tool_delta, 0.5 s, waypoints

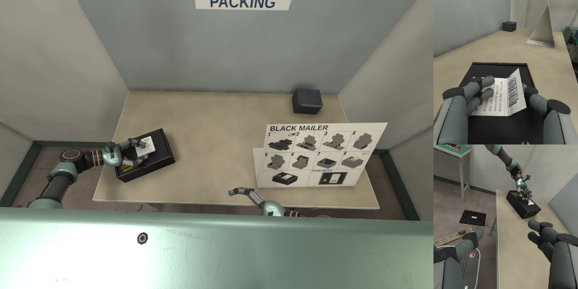R 51 574 87, -84 46 28, 9 -39 92, 75, tips 0 -46 145, 12 45 146, -12 46 147. L -307 696 337, 82 42 38, 40 3 -91, 37, tips 0 27 145, 12 -27 146, -12 -28 146. Base. Head 2 62. Camera 1593, 0 88 47, 100 0 0

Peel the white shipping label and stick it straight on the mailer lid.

R500500500t500500500i500501500m500500500 L498508500500500500537t500518501i500483501m500477501 B500500500
